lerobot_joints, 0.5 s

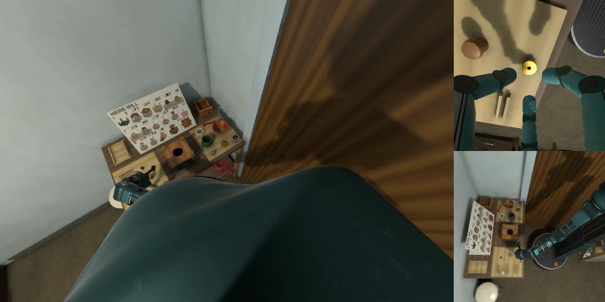R joints -35 18 71 -33 -64 -123, 474 212 875, 0 -1 -100, -97 23 0, 37, tips 0 -27 153, 23 13 152, -23 13 153. Torso joints 828. Base. Camera 83 -34 1702, 38 -25 -89, -55 -84 0
{"j1.pos": -35.3, "j2.pos": 17.8, "j3.pos": 70.8, "j4.pos": -32.8, "j5.pos": -63.8, "j6.pos": -123.4, "grip.pos": 25, "thumb_x.pos": 0.0, "thumb_y.pos": -26.8, "thumb_z.pos": 152.7, "index_x.pos": 23.3, "index_y.pos": 13.4, "index_z.pos": 152.2, "middle_x.pos": -23.3, "middle_y.pos": 13.5, "middle_z.pos": 152.6, "t1.pos": 827.5, "forward.pos": 0.0, "left.pos": 0.0, "turn_left.pos": 0.0}

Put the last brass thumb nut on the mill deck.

{"j1.pos": -35.1, "j2.pos": 18.0, "j3.pos": 67.7, "j4.pos": -33.5, "j5.pos": -61.1, "j6.pos": -121.5, "grip.pos": 25, "thumb_x.pos": 0.0, "thumb_y.pos": -26.9, "thumb_z.pos": 152.7, "index_x.pos": 23.6, "index_y.pos": 13.1, "index_z.pos": 152.1, "middle_x.pos": -23.2, "middle_y.pos": 13.8, "middle_z.pos": 152.5, "t1.pos": 827.5, "forward.pos": -0.1, "left.pos": 0.0, "turn_left.pos": 0.0}
